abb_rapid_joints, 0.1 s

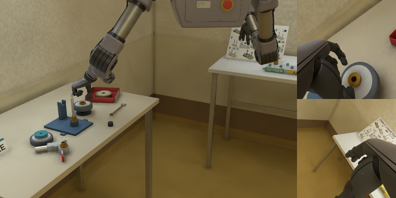R joints 15 17 115 15 -92 7, 522 -339 325, 0 0 -100, 100 0 0, 96, tips 15 -12 123, 26 105 124, 5 106 125, -16 106 122, -40 102 103. L joints -27 34 92 -13 -55 92, 287 566 83, 4 5 -100, -41 -91 -6, 29, tips 15 -16 108, 24 -76 109, 5 -43 74, -11 -40 66, -27 -37 59. Torso joints 653. Base. Camera -1372 304 737, 93 -5 -37, -5 -100 0
T_ROB_R: MoveAbsJ [14.9,16.6,115.0,15.4,-92.0,6.9], vmax, fine, tool0;
T_ROB_R: g_MoveTo 96.0;
T_ROB_R: Set_thumb [15.0,-12.0,123.1];
T_ROB_R: Set_index [25.9,105.4,124.4];
T_ROB_R: Set_middle [5.0,106.3,125.3];
T_ROB_R: Set_ring [-16.1,106.2,121.7];
T_ROB_R: Set_little [-39.7,102.0,103.2];
T_ROB_L: MoveAbsJ [-27.4,33.8,92.1,-12.6,-55.5,91.5], vmax, fine, tool0;
T_ROB_L: g_MoveTo 28.8;
T_ROB_L: Set_thumb [15.3,-15.9,108.0];
T_ROB_L: Set_index [23.6,-76.2,109.4];
T_ROB_L: Set_middle [5.0,-43.1,74.1];
T_ROB_L: Set_ring [-11.4,-40.5,65.5];
T_ROB_L: Set_little [-27.0,-37.3,59.4];
Set_torso [653.1];
Set_base [0.0,0.0,0.0];

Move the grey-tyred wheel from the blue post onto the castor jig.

T_ROB_L: MoveAbsJ [-27.8,34.0,94.1,-11.9,-59.6,104.8], vmax, fine, tool0;
T_ROB_L: g_MoveTo 28.1;
T_ROB_L: Set_thumb [15.2,-16.1,107.8];
T_ROB_L: Set_index [23.8,-76.1,109.4];
T_ROB_L: Set_middle [5.0,-43.1,73.7];
T_ROB_L: Set_ring [-11.5,-40.6,65.5];
T_ROB_L: Set_little [-27.0,-37.3,59.5];
Set_base [-0.2,-0.1,0.0];
